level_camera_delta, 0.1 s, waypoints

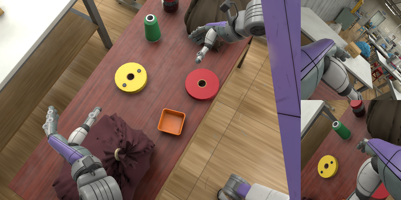R 44 735 432, -73 54 -41, -3 58 82, 96, tips 15 -36 107, 21 130 107, 4 130 108, -13 131 104. L -251 616 214, 7 25 96, 100 -8 -6, 96, tips 15 12 123, 21 -106 124, 4 -106 125, -13 -107 122. Camera 941, -10 93 36, 99 11 0

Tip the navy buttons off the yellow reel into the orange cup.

R470524509513490507500t500500500i500500501r500499500 L500500500
